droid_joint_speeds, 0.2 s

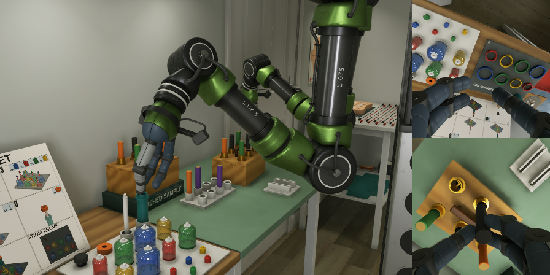R joints 25 -1 122 -16 -86 -158, 433 -415 206, -2 2 -100, -63 77 3, 7, tips 0 -13 145, 12 12 147, -12 10 146. L joints 32 -6 140 -32 -98 -125, 362 450 285, 27 8 -96, -10 99 5, 25, tips 0 21 145, 12 -21 146, -12 -20 146. Torso joints 721. Base. Camera -18 1077 554, 37 -89 -25, -92 -39 0

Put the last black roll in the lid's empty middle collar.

[-0.02, 0.00, -0.05, -0.04, 0.00, 0.00, 1.00, 0.000, 0.000, 0.000, 0.000, 0.000, 0.000, 0.000, 0.000, 0.000, 0.00, 0.00, 0.00, 0.00, 0.00, 0.00, 0.81, 0.000, 0.000, 0.000, 0.000, 0.000, 0.000, 0.000, 0.000, 0.000, 0.000, 0.000, 0.000, 0.00]
